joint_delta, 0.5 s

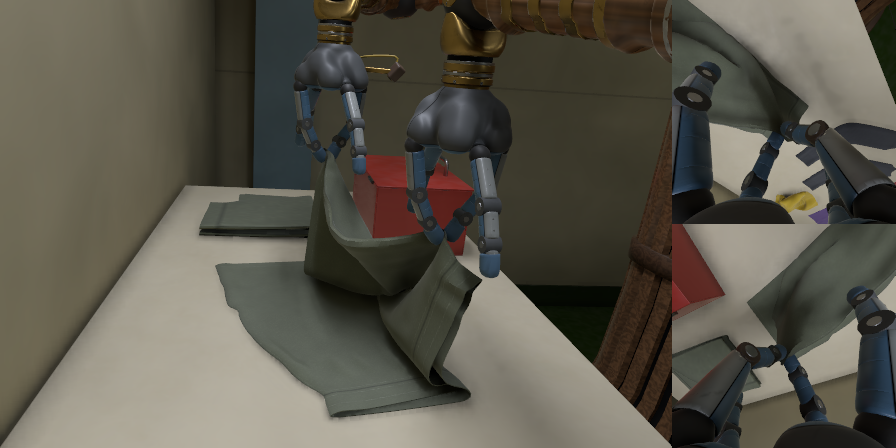R joints 56 81 -96 116 79 -88 49, 607 -243 250, 1 0 -100, 98 21 1, 0, tips 0 -9 178, 115 0 177, 0 10 181, -116 0 177. L joints 38 70 -96 122 69 -95 82, 520 60 208, 0 0 -100, -100 4 0, 0, tips 0 7 178, 115 0 177, 0 -11 181, -116 0 177. Torso joints 448. Base. Camera 838 635 418, -27 -91 -32, -96 26 7

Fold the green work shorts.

R567517517581526479580500t500520487i500500501m499465475r500500500 L503506501520508495516500t500480487i500500499m500536474r500500500 B500500500
